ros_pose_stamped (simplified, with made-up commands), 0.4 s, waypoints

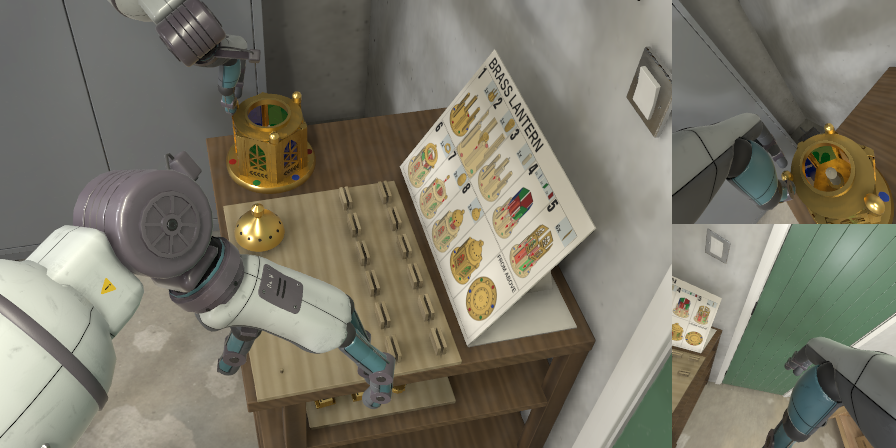R 492 -489 428, 0 -1 -100, 90 -44 0, 119, tips 21 -14 152, 30 130 154, 6 130 155. L 589 268 143, 1 -2 -100, -44 -90 1, 11, tips 21 -36 153, 23 -81 155, 9 -54 93. Base. Camera 382 -878 1109, 22 62 -75, 95 -32 2
right_pose: {position: {x: 0.4922, y: -0.4886, z: 0.4282}, orientation: {x: 0.849, y: 0.528, z: -0.004, w: 0.002}}
right_gripper: {position: 0.1190}
right_thumb: {thumb_x: 0.0213, thumb_y: -0.0136, thumb_z: 0.1519}
right_index: {index_x: 0.0299, index_y: 0.1296, index_z: 0.1536}
right_middle: {middle_x: 0.0058, middle_y: 0.1303, middle_z: 0.1545}
left_pose: {position: {x: 0.5889, y: 0.2680, z: 0.1434}, orientation: {x: 0.974, y: -0.226, z: 0.007, w: 0.006}}
left_gripper: {position: 0.0107}
left_thumb: {thumb_x: 0.0214, thumb_y: -0.0363, thumb_z: 0.1531}
left_index: {index_x: 0.0230, index_y: -0.0806, index_z: 0.1547}
left_middle: {middle_x: 0.0088, middle_y: -0.0541, middle_z: 0.0929}
base: {forward: 0.0000, left: 0.0000, turn_left: 0.000}

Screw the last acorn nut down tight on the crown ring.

right_pose: {position: {x: 0.4915, y: -0.4879, z: 0.4283}, orientation: {x: 0.849, y: 0.528, z: -0.004, w: 0.002}}
right_thumb: {thumb_x: 0.0212, thumb_y: -0.0135, thumb_z: 0.1519}
right_middle: {middle_x: 0.0057, middle_y: 0.1302, middle_z: 0.1545}
left_pose: {position: {x: 0.5867, y: 0.2677, z: 0.1408}, orientation: {x: 0.987, y: -0.164, z: 0.000, w: 0.000}}
left_gripper: {position: 0.0102}
left_thumb: {thumb_x: 0.0213, thumb_y: -0.0365, thumb_z: 0.1531}
left_index: {index_x: 0.0229, index_y: -0.0801, index_z: 0.1550}
left_middle: {middle_x: 0.0088, middle_y: -0.0536, middle_z: 0.0924}
base: {forward: -0.0001, left: -0.0001, turn_left: 0.000}
